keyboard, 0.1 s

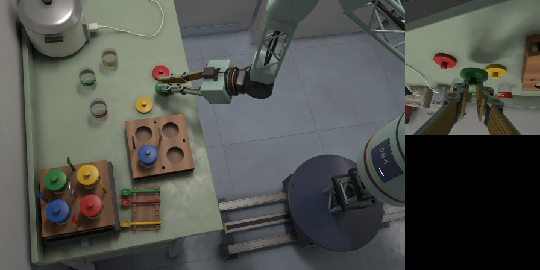R 13 1182 683, -83 52 21, -25 0 -97, 15. Camera 1267, 11 92 39, 99 -12 0

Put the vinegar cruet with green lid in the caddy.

> a22 r6 w2 x8
